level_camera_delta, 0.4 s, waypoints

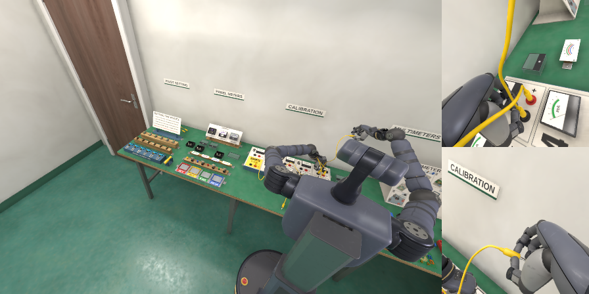R 822 650 899, -28 89 35, 12 -33 94, 0, tips 18 36 106, 19 56 107, 7 45 63, -10 43 56, -22 42 51. L 746 967 914, 10 97 -23, -93 2 -36, 0, tips 17 -36 105, 20 -52 106, 7 -45 63, -10 -42 57, -22 -42 51. Base. Camera 1040, 2 64 77, 100 -3 0

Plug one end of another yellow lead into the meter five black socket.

R503502502500500500500t502518490i505480482m500500500r500500500l501499501 L501500496500500502500t500502500i500499500m500500500r500500500l501500500 B500500500
